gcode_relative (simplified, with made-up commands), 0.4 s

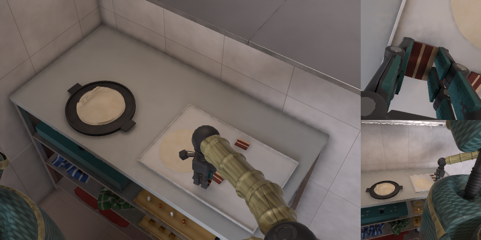R 647 -236 63, 0 0 -100, 100 9 0, 31. Camera -16 -600 1340, 51 35 -78, 55 -83 -1

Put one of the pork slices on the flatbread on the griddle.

G91 G1 X3.9 Y23.9 Z3.8 A0.0 B0.0 C0.0 S29.3
